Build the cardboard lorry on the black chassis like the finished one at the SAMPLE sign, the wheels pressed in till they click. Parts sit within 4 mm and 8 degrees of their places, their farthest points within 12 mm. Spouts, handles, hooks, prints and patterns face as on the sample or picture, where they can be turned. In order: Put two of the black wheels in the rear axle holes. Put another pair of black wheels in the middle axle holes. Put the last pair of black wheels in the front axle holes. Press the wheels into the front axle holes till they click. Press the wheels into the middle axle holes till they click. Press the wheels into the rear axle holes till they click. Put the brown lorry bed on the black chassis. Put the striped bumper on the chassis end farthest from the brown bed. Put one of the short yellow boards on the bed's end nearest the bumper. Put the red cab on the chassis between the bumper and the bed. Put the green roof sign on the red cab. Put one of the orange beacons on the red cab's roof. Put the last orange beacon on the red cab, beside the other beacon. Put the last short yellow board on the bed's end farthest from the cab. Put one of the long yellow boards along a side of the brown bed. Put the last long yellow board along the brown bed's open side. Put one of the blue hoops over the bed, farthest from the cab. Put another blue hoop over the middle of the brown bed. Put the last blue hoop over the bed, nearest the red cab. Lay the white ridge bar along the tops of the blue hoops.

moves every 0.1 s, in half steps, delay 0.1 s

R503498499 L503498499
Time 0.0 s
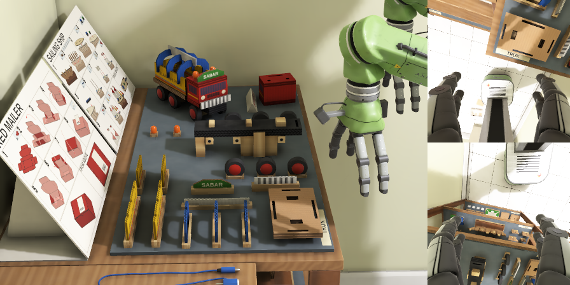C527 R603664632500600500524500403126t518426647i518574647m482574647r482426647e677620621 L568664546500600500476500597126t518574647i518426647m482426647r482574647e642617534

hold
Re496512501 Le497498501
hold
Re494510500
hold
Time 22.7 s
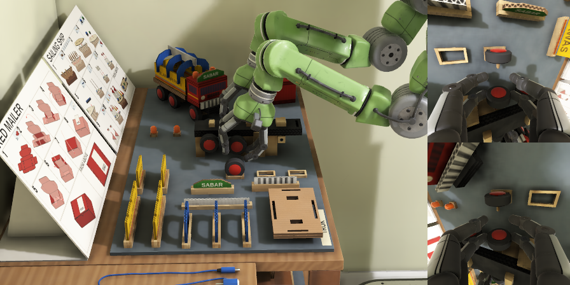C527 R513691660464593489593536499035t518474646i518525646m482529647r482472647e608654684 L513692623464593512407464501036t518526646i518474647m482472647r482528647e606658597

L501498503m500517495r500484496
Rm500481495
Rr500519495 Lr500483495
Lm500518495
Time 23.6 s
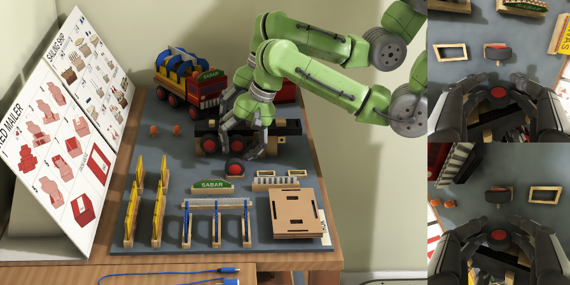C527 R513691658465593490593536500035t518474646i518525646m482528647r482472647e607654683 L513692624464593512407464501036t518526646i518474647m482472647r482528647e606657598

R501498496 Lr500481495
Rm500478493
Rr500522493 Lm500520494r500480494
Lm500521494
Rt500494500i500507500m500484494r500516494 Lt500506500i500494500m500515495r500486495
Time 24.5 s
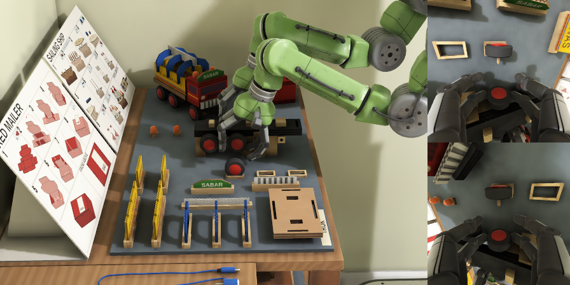C527 R513691657465593489593536500056t518464646i518536646m482529645r482471645e607654683 L513692625464593512407464501056t518536646i518464647m482472645r482529645e606657598

Rm500495498r500504498 Lm500502499r500497499
Rm500497499r500503499 Lm500501500r500498499
Rm500498499r500502499 Lm500500501r500499500
Rm500499500r500500501 Lm500499501r500501501
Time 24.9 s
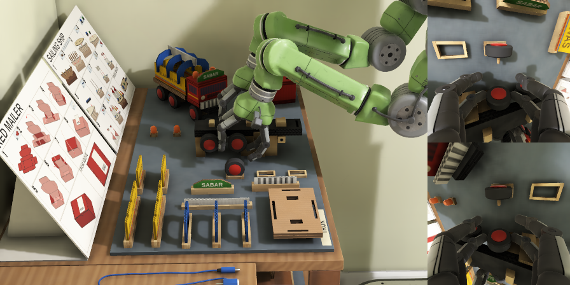C527 R513691657464593489593536500057t518464646i518536646m482530645r482471645e607654683 L513692625464593512407464501057t518537646i518463647m482470645r482530645e606657598

Rm500501500r500499501 Lm500498501r500503501
Rm500502501r500498501 Lm500497500r500504501
Rm500503501r500497501 Lm500495501r500505501
Rm500504501r500495501 Lm500495501r500505501
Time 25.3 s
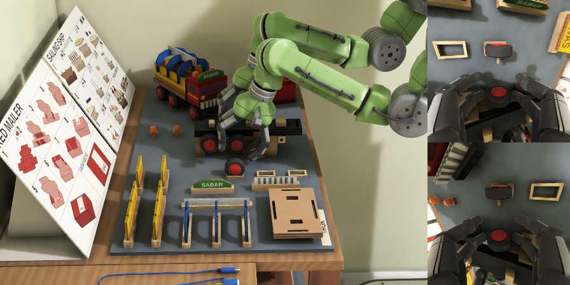C527 R513691657464593489593536500057t518464646i518536646m482531646r482469646e607654683 L513692625464593512407464501057t518537646i518463647m482468646r482533646e606657598

Rm500505500r500495500
Rm500504500r500496500 Lm500498500r500502500
R502494501 L502492501
R502482501 L502482501
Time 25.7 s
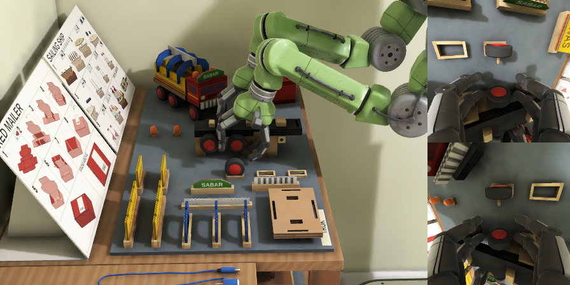C527 R513691657464593489593536499057t518464646i518536646m482536646r482464646e607654683 L513691625464593512407464501057t518537646i518463647m482464647r482537647e606657598

R503468503502500501500 L501470496499498497500t500499500i500502500m500503500r500497500
R503458509506502500500 L499464489500500494500t500493499i500510498m500511498r500489498
R502464521515506500500t500502500i500497500m500497500r500503500 L499468477500500487500t500498500i500503500m500503500r500497500
R499480535523510501500t500507499i500489499m500489499r500511499 L497482463500500481500t500492499i500511498m500510498r500490498
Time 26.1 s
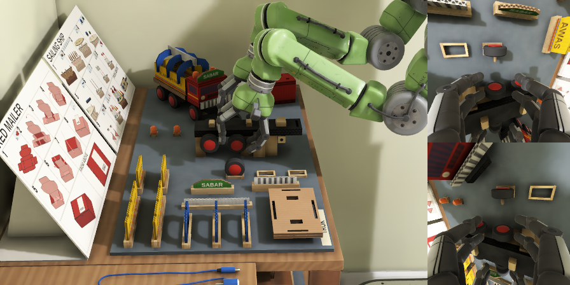C527 R513684660464593495593536500056t518464646i518536646m482536646r482464646e605652682 L512685622469594511405469501047t518532646i518469646m482470646r482530646e601656598

R499500544527510502500t500502500i500496500m500497500r500504500 L493498454499500477500t500502501i500497501m500496501r500504501
R500514548531512501500i500501500m500501500r500499500 L493510448498500472500
R500522548531512501500m500504501 L494520446498500472500i500494501
R501524544527510502500 L495526448499500475500
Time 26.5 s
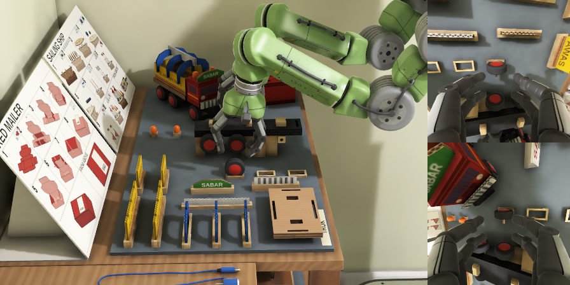C527 R512686671464591518593537499050t518466646i518533646m482533646r482467646e605653681 L511687612487599511401487501051t518534647i518467647m482467647r482533647e591651596

R503526532518508502500 L496530459498498479500
R502526515510504501500 L499532470498498485500m500499500
R502526507 L501532484499500491500
R501524503 L502528494
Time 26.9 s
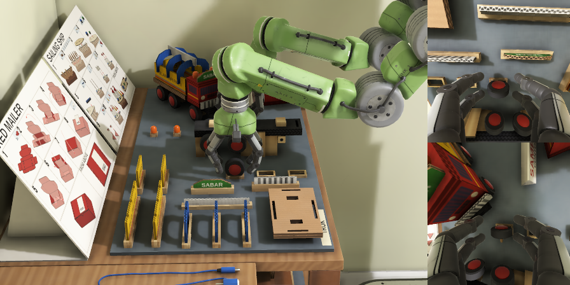C527 R512691675464589527593537500052t518466646i518534646m482534647r482466646e606654681 L511693605499599510400499500052t518534647i518466647m482466647r482534647e586649594

R502516501 L502520501500500500500
hold
hold
hold
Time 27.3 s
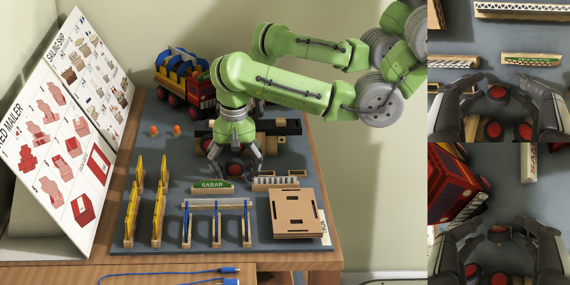C527 R512694675464589527593537500052t518466646i518534646m482534647r482466646e607654682 L511697605500599510400500500052t518534647i518466647m482466647r482534647e586649593

hold
Rt500505500i500495500m500495500r500505500 Lt500494500i500505500m500505500r500495500
hold
Rm500495500 Lt500494500i500505500m500505500r500495500
Rt500504500i500496500m500495500r500505500 Lt500499500i500501500m500502500r500498500
Ri500495499m500495499r500505499 Lt500494498i500509498m500509498r500491498
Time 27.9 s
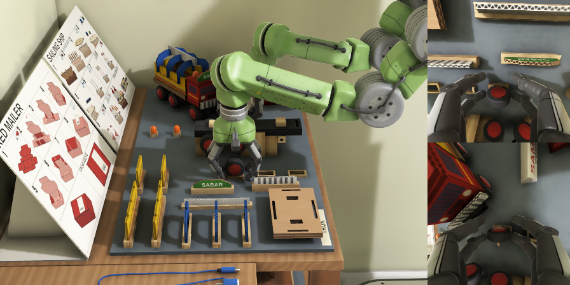C527 R512694675464589527593537500043t518471646i518530646m482530647r482470646e607654682 L510697605500599510400500500042t518529647i518470647m482470647r482530647e586649593

Rt500511497i500484496m500483495r500517496 Lt500488496i500518495m500518495r500481495
Rt500518493i500474490m500471489r500528490 Lt500484495i500523492m500525492r500475492
Rt500516494r500528490 Lt500490497i500514495m500521493r500479493
Rt500492503i500511504m500498500r500502500 Lt500509503i500488504m500503500r500498500
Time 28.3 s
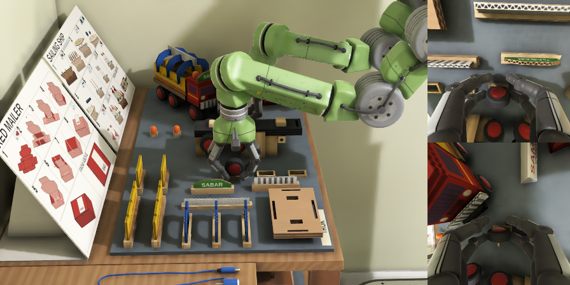C527 R512694675464589527593537500008t518486642i518510640m482527646r482472646e607654682 L511697605500599510400500500009t518515643i518489641m482472646r482528646e586649593

Ri500520508m500498501
Rr500503501 Lm500504500r500497500
Lm500505500r500495500
Rm500496500r500505500 Lm500506500
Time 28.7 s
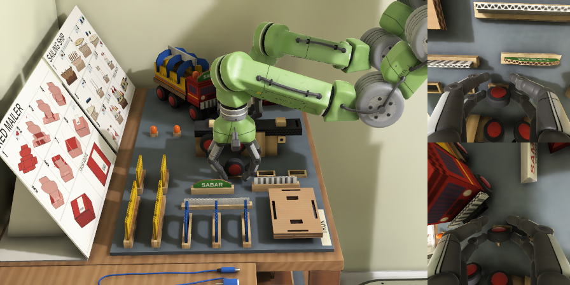C527 R512694675464589527593537500034t518475646i518525646m482529647r482471647e607654682 L511697605500599510400500500034t518525646i518475646m482471647r482529647e586649593

Rm500495499r500506499 Lr500494499
R502490501 L502488501m500507499r500493499
R504476501m500494499r500507499 L504476501
R514466494501500503500r500507498 L515466507m500508498r500492498
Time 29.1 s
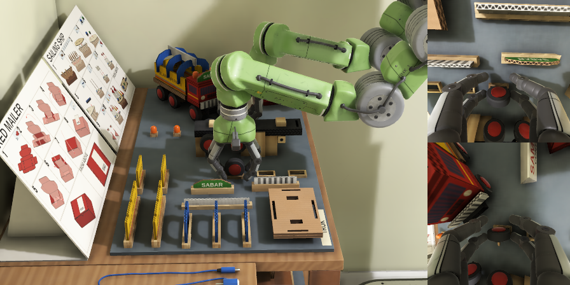C527 R512692675464589527593537500036t518474646i518526646m482529647r482471648e607654682 L510695605500599510400500500035t518526646i518475646m482471648r482529647e586649593

R531464482501500504500m500493498r500508498 L531464516
R556470469500500508500 L554468529m500509498r500491498
R578480457501502511500m500492498r500508498 L577480541r500491498
R590488453501502511500 L588488548m500510497
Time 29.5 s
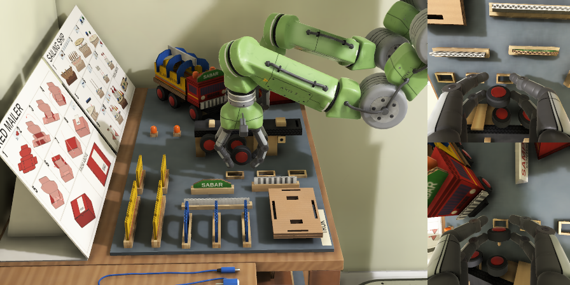C527 R518686672461588527591541500036t518474646i518526646m482529647r482472647e612655682 L517689608499599510400499500035t518526646i518474646m482471647r482529647e590651595

R591490451500500513500m500491498r500509498 L589490551r500490497
R578498457499500510500 L576496545501502498500m500511497
R561508467500500506500m500490498 L559506533r500489497
R536520480r500510497 L534518519e530502499
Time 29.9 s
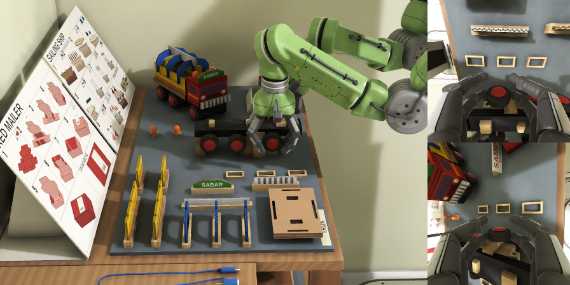C527 R538684661453584528587549499036t518474646i518526646m482529647r482472647e628656687 L536687619499599510400499501035t518526646i518474646m482472647r482529647e606655596

R515526492499500502500m500489497 L514526509m500512497r500488497e518502497
R505520497 L505520504
Rm500488497r500511497 Lm500513497r500487497
hold
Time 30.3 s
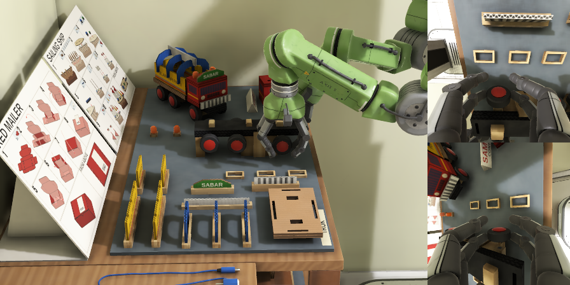C527 R541689659452583528586551499036t518474646i518526646m482528647r482472647e630657688 L539691621500599510400500501035t518526646i518474646m482472647r482529647e609656596

Rm500488497 Lr500486496
Rr500512497 L502498501m500514496
Rm500487497
Rr500513497 Lm500515496r500485497
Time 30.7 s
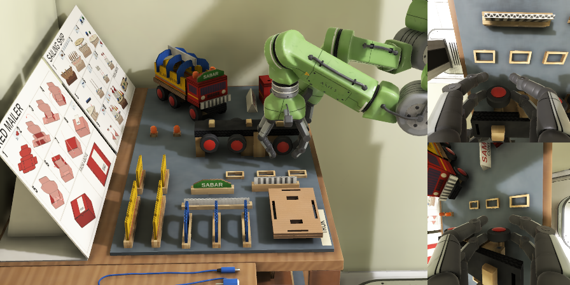C527 R542689659452583528586550500036t518474646i518526646m482528647r482472647e630657688 L539691621500599510400500501035t518526646i518474646m482472647r482528647e609656596

R501500496m500486497 L501500503
R502498494501500498500 L502500507502498501500m500516496
R502498492r500514497 L501500509r500484496
R500498492m500485496 L502500507
R500498494 L502498507m500517495r500483495
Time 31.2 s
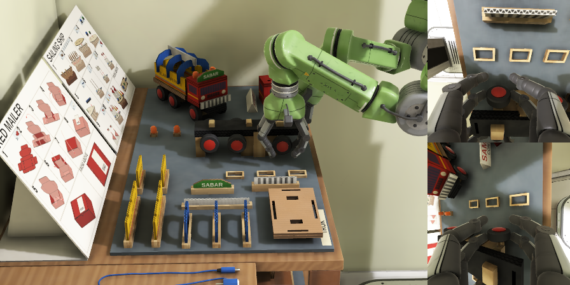C527 R542689658452583528587550500036t518474646i518526646m482528647r482472647e628656687 L539691622500599511400500500035t518526646i518474646m482472647r482528647e609656596

R502498494r500515496 L502498507
Lr500482495
Rm500484496r500516496 Lm500518495
hold
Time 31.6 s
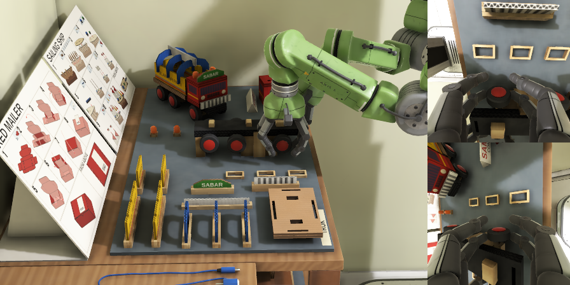C527 R541689657452583528587550500036t518474646i518526646m482528647r482472647e628656687 L539691623500599511400500500035t518526646i518474646m482472647r482528647e609656597

Lm500519495r500481495
Rr500517495
R501500498502500501500m500483495 L501498503498502499500
R502500494502502501500 L500498506496502501500m500520494r500480494
R503498490r500518495 L500498508
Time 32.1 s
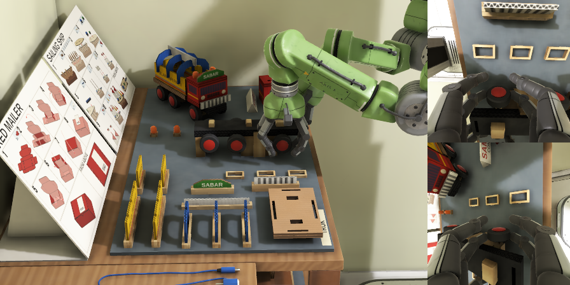C527 R541689656452583529587550500036t518474646i518526646m482528647r482472647e628656687 L539691623500599510400500501035t518526646i518474646m482472647r482528647e608656597

R501498490m500482495 L502498507498500499500
R500500494 Lm500521494r500479494
L501500503
R503500499r500519495
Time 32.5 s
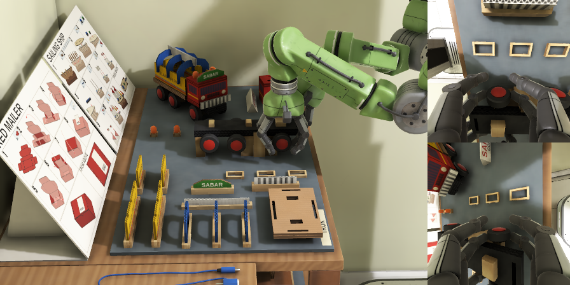C527 R541689655453583529587550499036t518474646i518526646m482528647r482472647e627656686 L539691625500600509400500501035t518526646i518474646m482472647r482528647e608656598

Rm500481495 Lm500522494r500478494
hold
Rt500496500i500504500m500485495r500516495 Lt500504500i500496500m500518494r500482494
Rt500490500i500510500m500491496r500510496 Lt500510500i500490500m500512496r500488496
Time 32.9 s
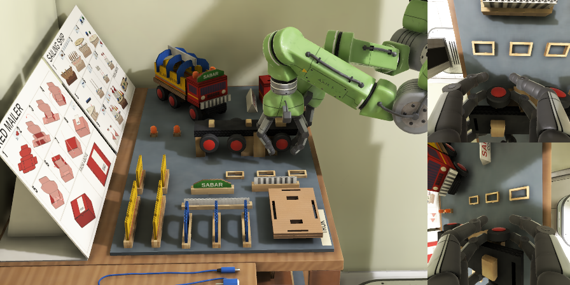C527 R541689655452583529587550499036t518474646i518526646m482527647r482472647e627656686 L539691625500600509400500501036t518526646i518474646m482472647r482528647e608656598

Rt500490500i500510500m500494497r500507497 Lt500510500i500489500m500509496r500491496
Rm500496497r500505497 Lm500508497r500492497
R502498501m500497498r500504498 Lm500507497r500494497
Rm500498499r500502499 Li500499500m500505498r500495498
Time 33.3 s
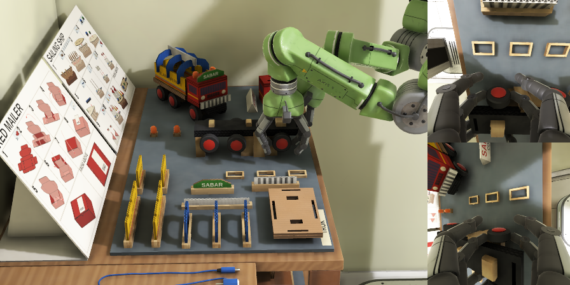C527 R541689655453583529587550499056t518464646i518536646m482529645r482471645e627656686 L539691625500600509400500501056t518536646i518464646m482471646r482528646e608656598

Rm500499500r500501499 Lm500504498r500497498
Rm500501500r500499500 Lm500502499r500498499
Rm500502500r500498500 Lm500501500r500499500
Rm500504501r500497501 Lm500500501r500501500
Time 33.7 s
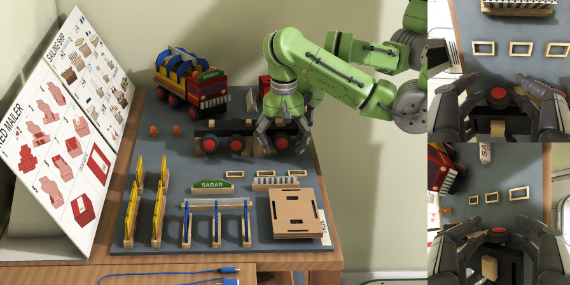C527 R541689655453583529587550499057t518464646i518536646m482529645r482470645e627656686 L539691625500600509400500501057t518536646i518463646m482471645r482529645e608656598

Rm500505501r500495501 Lm500499501r500502501
Rm500505501r500495501 Lm500498500r500503501
Rm500504501r500496501 Lm500496500r500505501
Lm500495501r500505501
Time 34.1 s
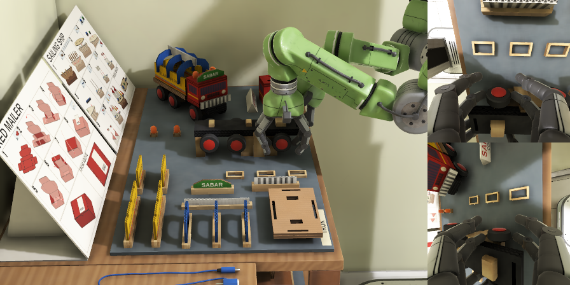C527 R541689655453583529587550499057t518464646i518536646m482535646r482465646e627656686 L539691625500600509400500501057t518536646i518463646m482469646r482532646e608656598

Lm500495501
Rr500499500
R501498503 L503498499
R502498513 L502498492r500501500
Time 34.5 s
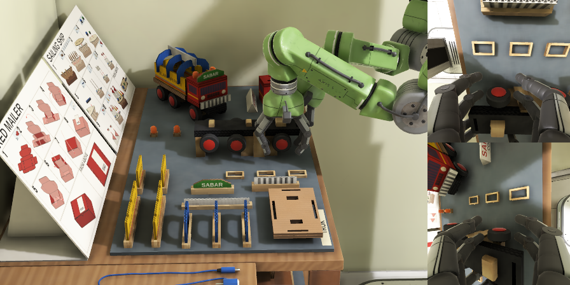C527 R541689655453583529587550499057t518464646i518536646m482536647r482464647e627656686 L539691625500600509400500501057t518536646i518463646m482464647r482536646e608656598

R503500524 L502498486t500497500i500503500m500503500r500497500
R503500532 L501498484t500491500i500509500m500509500r500491500
R500500534499498497500t500503500i500497500m500497500r500503500 L501498484499500502500t500488500i500512500m500512500r500488500
R499502525490496493500t500509500i500491500m500491500r500509500 L503500484501500504500t500488500i500512500m500512500r500488500
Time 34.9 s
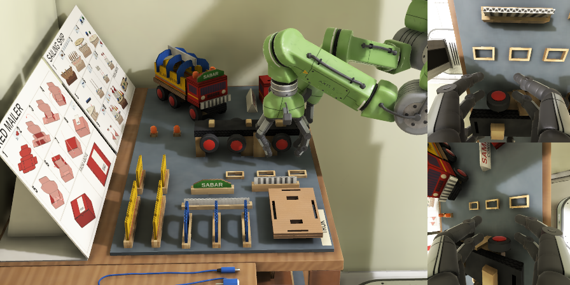C527 R541689661453584528587549500056t518464646i518536646m482536647r482464647e630656689 L539691621500600509400500501042t518529646i518470646m482470647r482529647e609656597

R498504514479492485500t500512500i500488500m500488500r500512500 L503500484500500506500t500488500i500512500m500512500r500488500
R496502505474490482500t500512500i500488500m500488500r500512500 L503500490501500511500t500489500i500512500m500512500r500488500
R495504503473490479500t500512500i500488500m500487500r500512500 L503500497500500515500t500496499i500506498m500506498r500494498
R495504503473488479500t500511500i500488500m500488500r500512500 L504498501500500515500t500487495i500519492m500519492r500481492
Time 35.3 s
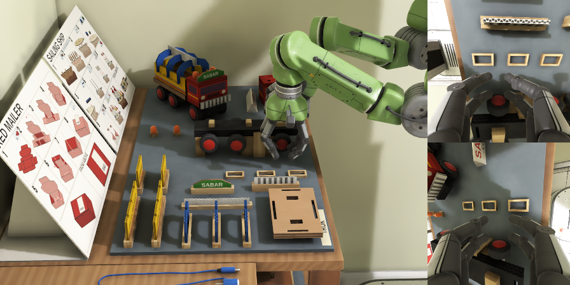C527 R541690662461591513592539498031t518477646i518524647m482524647r482476647e630656689 L539691619494599510400494501018t518516646i518483647m482483647r482517647e612657595

R496504501476490482500t500507498i500489497m500488497r500511497 L503498505501500511500t500498500i500502500m500502500r500498500
R495502494483494488500t500501500i500498500m500498500r500502500 L502498507502500507500t500493498i500509497m500510497r500491497
R499500489491496495500t500502500i500497499m500496499r500504499 L501500509501500504500t500504503i500494504m500494504r500506504
R500498487496498499500t500511496i500485494m500485494r500515494 L503500509t500497499i500504499m500504499r500496499
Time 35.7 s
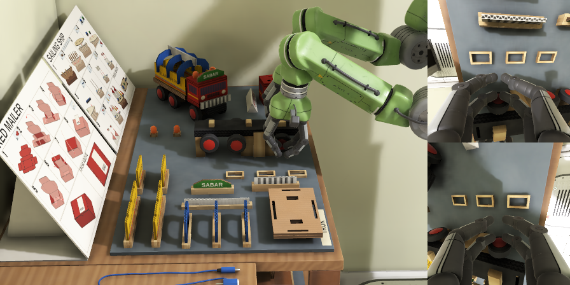C527 R540691661472596496596528499014t518485646i518515646m482514646r482485646e626655688 L539691621486599510401486501002t518510645i518492643m482492644r482508644e616658595

R502498486t500501501i500499501m500500501r500501501 L503498511t500504502i500494503m500494503r500506503
R502498486t500504499i500494498m500493498r500506498 L503498511t500503501i500496502
R502498486500500500500t500495502i500507503m500508503r500492503e493504496 L502498515m500494502r500506502
R502500482m500509503r500492503e493504496 L503498518m500494502r500506502
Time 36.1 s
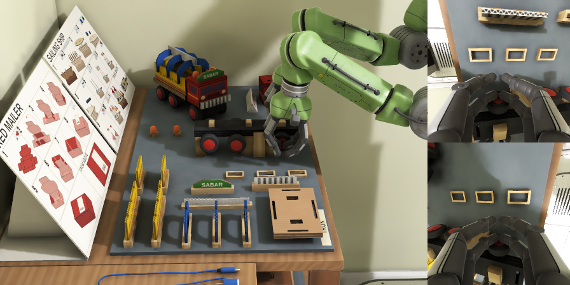C527 R540691660472596496596528499002t518490645i518508644m482507644r482492644e626655687 L539691622486599509401486501011t518513646i518487646m482490645r482510645e616659595

R500500479m500511504r500491504e495502496 L502498520m500493502r500507502
Ri500503501m500512504r500490504e497500497 L502500520m500492503r500508503
R501500484m500514504r500489504 L503500518m500491503r500509503
R502500492m500515504r500488504 L502498507r500510503
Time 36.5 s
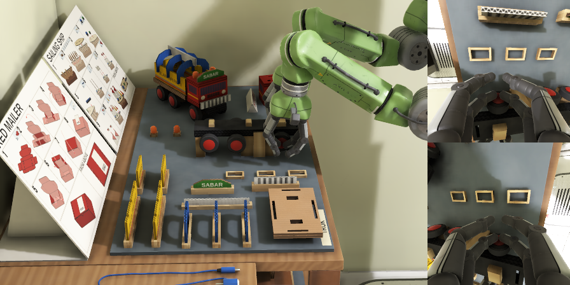C527 R540691659472596497596528499011t518487646i518513646m482508645r482491645e625655687 L539691622486599509401486501011t518514646i518486647m482490645r482510645e616659595

R499500504m500516504r500487504 L501500496m500490504r500511504
R491500514m500515504r500487504 L494500486m500489504r500511504
R481500519m500506501 L483500480r500505501
R458500512m500495499r500503499 L458498487m500502499r500497499
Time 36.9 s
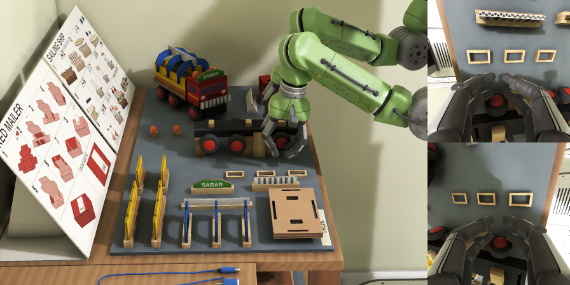C527 R538691661473596495596527499011t518486646i518514646m482523649r482479649e625656687 L538691620486599510401486501011t518514646i518486647m482481649r482520649e615659595

R436498505m500492498r500507498 L437498495m500506498r500495498
R422498501m500492498r500507498 L421498498r500495499
R420500500 L420498500r500497499
R429498501 L429498501
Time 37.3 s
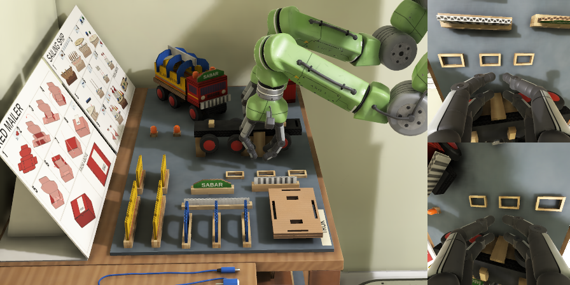C527 R522691662473596495596527499011t518486646i518514646m482515647r482485647e610653684 L521691619487599510401487501012t518514646i518486647m482485647r482515647e601655597

R443496501 L443498501
R469496492 L469496507
R490498486 L490496513
R500498485 L500496515
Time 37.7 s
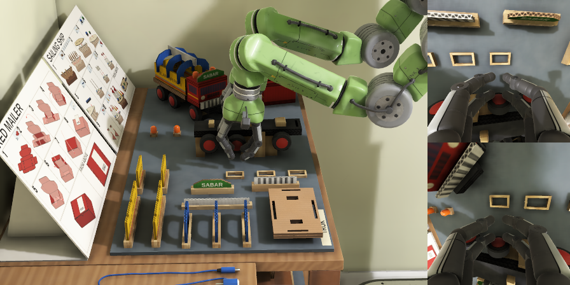C527 R513691662473596495596527499011t518486646i518514646m482514646r482485647e603651683 L512691620487599510401487501012t518514646i518486647m482485647r482514647e594652598

R502498488 L502498513
R501498490 L503500511
R500498485 L502500515
R502498482 L501500517
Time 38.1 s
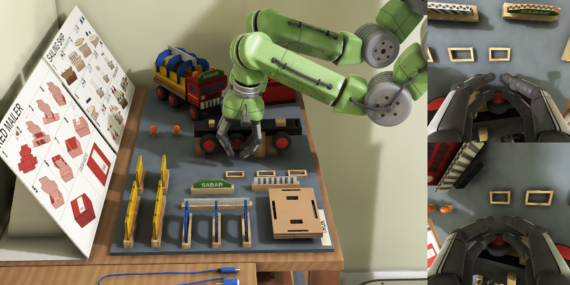C527 R513691660473596496596527499011t518486646i518514646m482514646r482485647e602651682 L512691622486599510401486501012t518514646i518486647m482485647r482514647e593651599

R502498480r500501499 L502498520m500502499
Rr500502499
R501498484 L503498516
R500498494 L505498506m500503499
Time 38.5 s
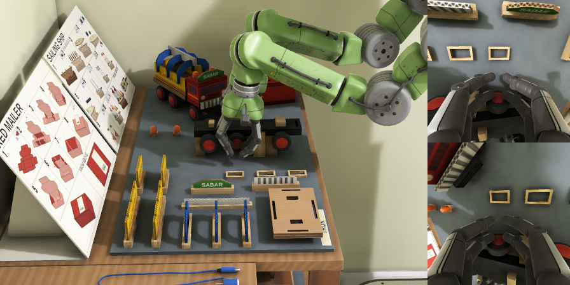C527 R513691659473596497596527498011t518486646i518514646m482514646r482484647e602651681 L512691623486599509401486501012t518514646i518486647m482484647r482514646e593651600

R499498504 L502498494m500504499
R494498513r500503499 L496500486r500499500
R483498520m500498500 L483498480
R462498515m500499500r500501500 L460498486m500501500
